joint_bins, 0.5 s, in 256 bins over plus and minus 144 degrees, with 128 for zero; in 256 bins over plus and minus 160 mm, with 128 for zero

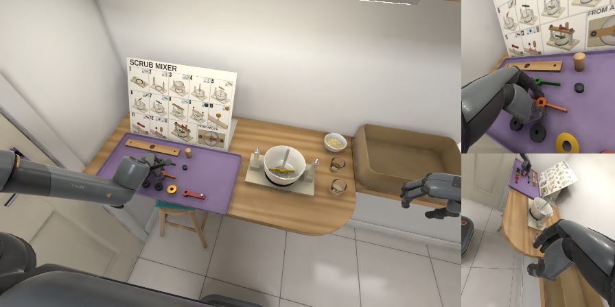R joints -62 128 10 97 11 38 57, 445 -400 184, 0 -1 -100, 47 88 -1, 35, tips 17 21 123, 26 72 125, 6 73 124, -13 41 67. L joints 47 77 -104 104 1 -42 144, 501 349 21, 11 -19 -98, -79 -61 3, 8, tips 16 -29 124, 25 -62 125, 6 -44 75, -13 -40 66. Torso joints 805. Base. Head 11 53. Camera 123 15 712, 59 12 -80, 20 -98 0

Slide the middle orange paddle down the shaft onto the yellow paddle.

128 128 128 128 128 128 128 93 128 128 128 128 128 128 128 128 128 128 128 128 128 128 128 128 128 128 128 0 129 120 125 127 136 125 128 128 124 128 128 124 128 128 128 128 128 128
